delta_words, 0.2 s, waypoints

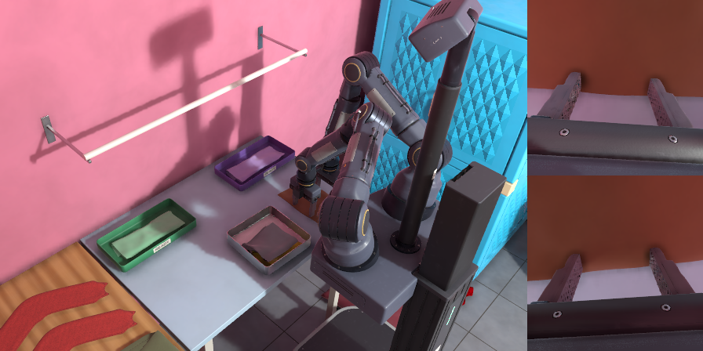R 256 1334 1476, 0 100 1, -67 -1 74, 72. L 168 1335 1396, 0 100 0, 67 0 -74, 72. Base. Camera 1351, 1 65 76, 100 -2 0

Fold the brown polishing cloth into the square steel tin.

R down 2 L down 2 B500500500
